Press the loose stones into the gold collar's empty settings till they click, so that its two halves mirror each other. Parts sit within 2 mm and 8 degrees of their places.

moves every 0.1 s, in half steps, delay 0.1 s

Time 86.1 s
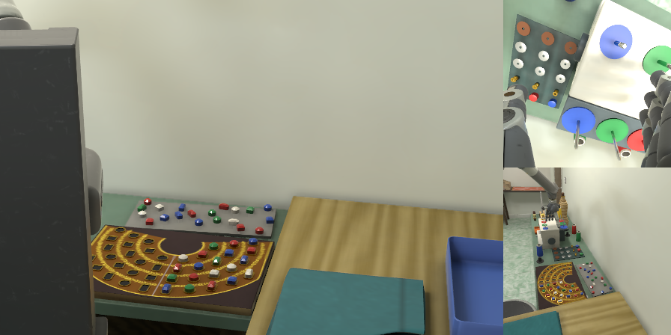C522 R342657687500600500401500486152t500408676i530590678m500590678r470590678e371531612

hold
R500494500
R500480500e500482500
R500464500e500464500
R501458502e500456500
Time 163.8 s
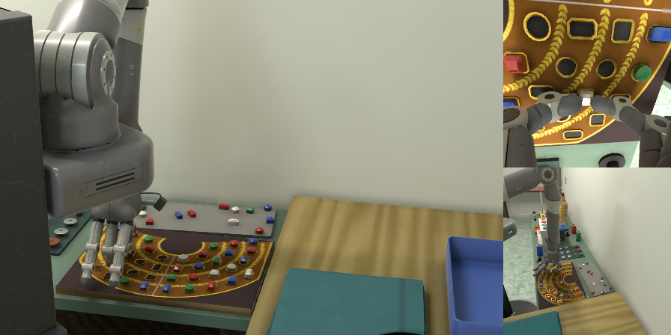C522 R433715648498599490482489402010t500481658i530618663m500515661r470615665e443548650

hold
hold
R500498500m500499500r500503498
R500494500t500499500m500499500r500501500
R500488500t500498500m500502500
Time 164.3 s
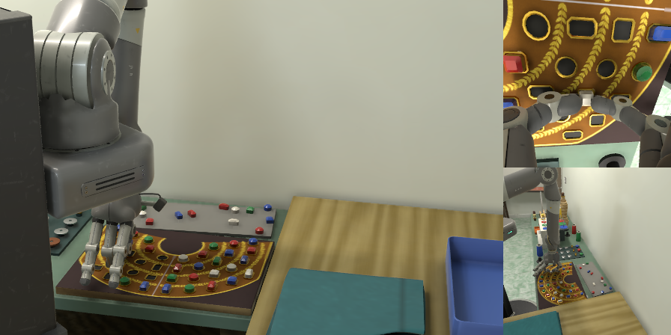C522 R433715648498599490482490402010t500481658i530618663m500515661r470616664e442548650

R500484497t500497500m500503500
R498486481497500500500t500499500i500502498m500504500r500503498
R495492468496500501500i500504496m500502500r500506495
R497500477496500501500i500505496r500507494
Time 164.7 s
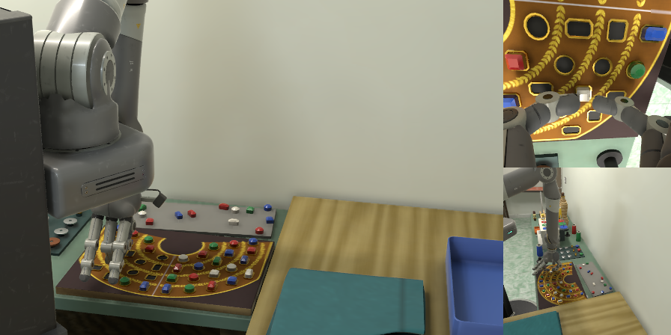C522 R432712646498599489482489402015t500479658i530618662m500517661r470616665e443545649

R500506490i500505496r500506495
R500516497r500504496
R499522498
R499530496i500501499
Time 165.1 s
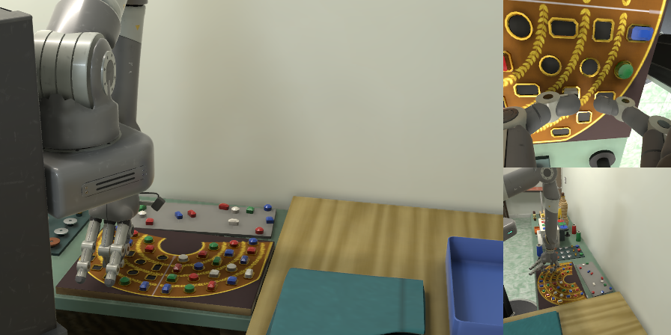C522 R432714644498599488482487402013t500481656i530623658m500518661r470623658e441547650

R501536494
R498532491t500496506
Rt500494510
Rt500492512
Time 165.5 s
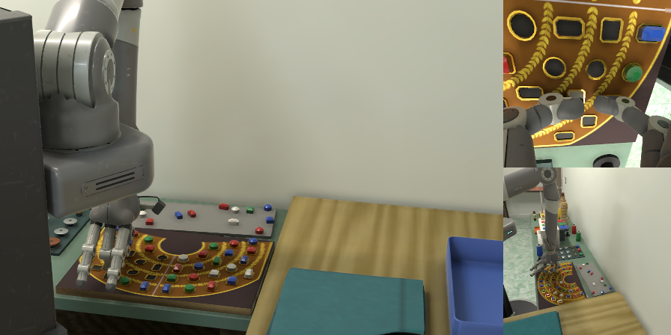C522 R432716645498599489482489402010t500485649i530623658m500518661r470624657e439548650

Rt500491513
R499522486t500485513m500505500
R499506486t500483514
R498488491t500481515
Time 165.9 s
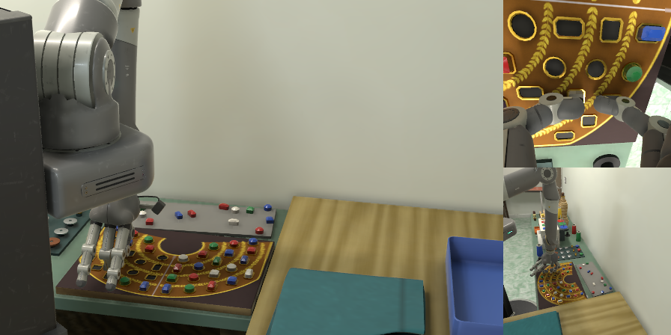C522 R432715644498599489482489402013t500483652i530623658m500520661r470624657e439547650

R501476520t500481513
R501470553t500483509i500502498
R504478579498506501500t500493502e580500487
R502488596500510500500t500506494e563518495
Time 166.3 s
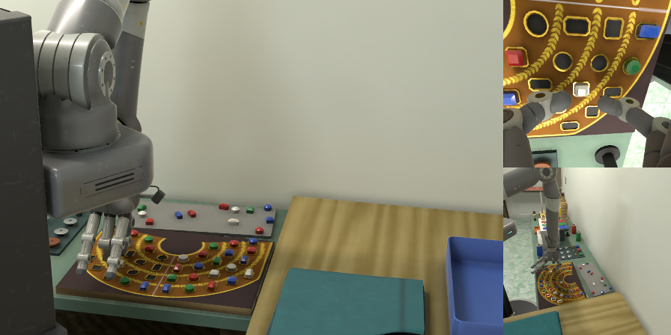C522 R432709651498599488482488402035t500465666i530623659m500523661r470624657e452544646

R501496604500510500500t500510493e548530502
R504498607500512500500t500509494
R501496604501514502500
R501496604503512500500t500503498
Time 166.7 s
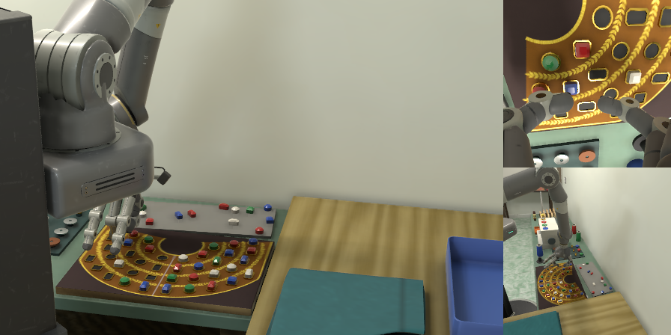C522 R433708674497599487473487405027t500473659i530623659m500523661r470624657e461551647

R503496606504512499500
R503498606502512499500
R501500604502512499500
R503502603503512500500
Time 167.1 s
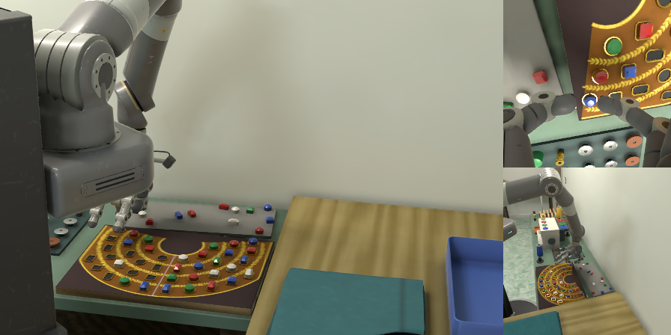C522 R434707694496599488465488407025t500475658i530623659m500523661r470624657e461559650

R503502603504510499500
R502506598504508499500
R501508581503506500500
R500508561
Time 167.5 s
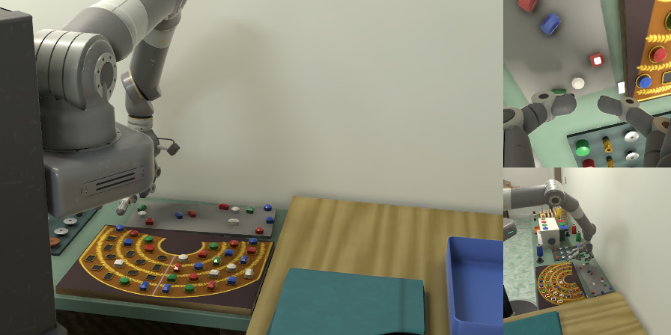C522 R435708717495599490458489410025t500475658i530623659m500523661r470624657e457572654

R502504534
hold
R502500499502500499500
hold
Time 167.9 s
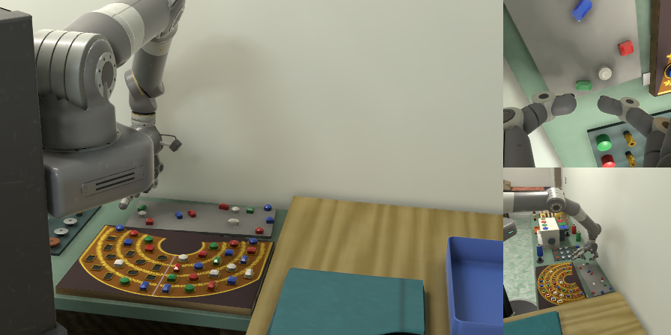C522 R435709725495599490457489410025t500475658i530623659m500523661r470624657e454579656

R500502500
R502512499
R500522497
R502528499
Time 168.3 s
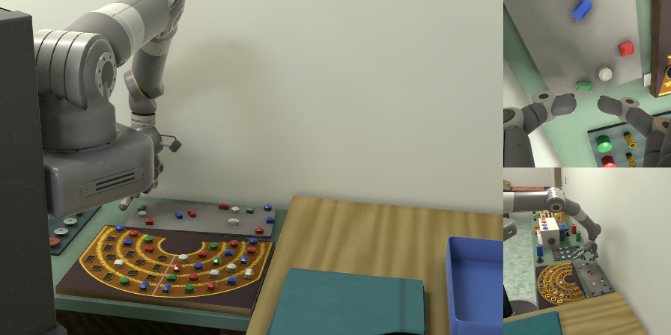C522 R435710725495599490457489410025t500475658i530623659m500523661r470624657e454580656

R500528500
R500524500
R500518500
R500514500
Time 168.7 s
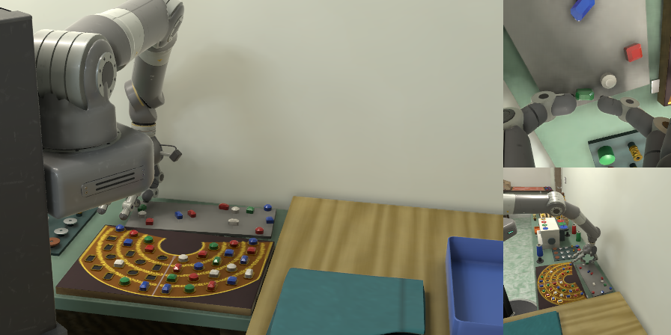C522 R435716725495599490457489410025t500475658i530623659m500523661r470624657e453585656

R500508500
hold
hold
hold
hold
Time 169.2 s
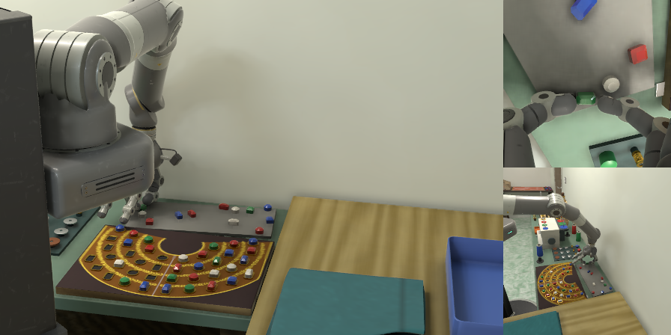C522 R436718725495599490457489410025t500475658i530623659m500523661r470624657e453587656

R502500499
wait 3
Rt500504500i500502498m500494499
hold
Rt500504500
